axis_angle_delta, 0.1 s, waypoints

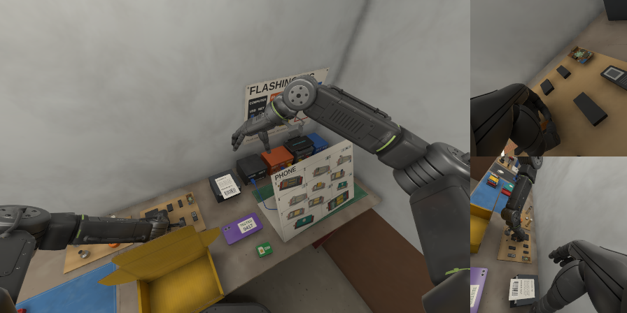R 508 -57 1143, 0 0 -100, 17 99 0, 81, tips 13 -10 103, 18 89 104, 3 90 105, -11 90 102, -24 88 86. L 446 272 772, 0 0 -100, -91 -41 0, 0, tips 15 -28 90, 16 -47 91, 6 -37 56, -8 -34 50, -18 -34 45. Base. Camera 135 -1 1505, 69 -1 -72, -2 -100 0

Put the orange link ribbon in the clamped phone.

right position: 0.0 0.0 0.0; rotation: 0.40 0.48 -0.78 0.8; thumb: 0.0 0.0 0.0; index: 0.0 0.0 0.0; middle: 0.0 0.0 0.0; ring: 0.0 0.0 0.0; little: 0.0 0.0 0.0
left position: 0.1 0.0 0.8; rotation: 0.07 0.80 0.60 0.7; gripper: 0.0; thumb: 0.1 -0.5 -0.2; index: 0.0 0.3 -0.1; middle: 0.0 0.0 -0.1; ring: 0.0 0.0 0.0; little: 0.0 0.0 -0.1
base: 0.0 0.0 0.0
